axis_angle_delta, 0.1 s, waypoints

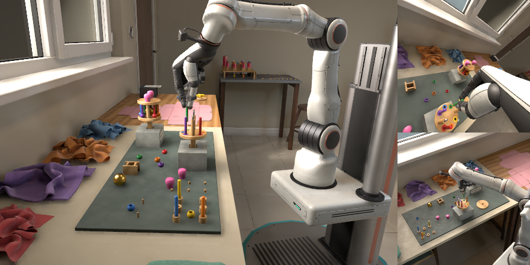R 557 -2 210, 0 0 -100, 38 -93 0, 0, tips 21 53 176, 23 77 178, 9 63 89, -14 60 80, -31 60 72. Base. Camera 745 937 410, -23 -93 -30, -97 23 1

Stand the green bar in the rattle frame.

position: 0.0 0.1 -0.1; rotation: -0.89 -0.35 -0.30 0.2; thumb: 0.1 1.0 -0.3; index: 0.2 -1.1 -0.4; middle: 0.0 0.0 0.0; ring: 0.0 0.0 0.0; little: 0.1 0.0 0.0
base: 0.0 0.0 0.0
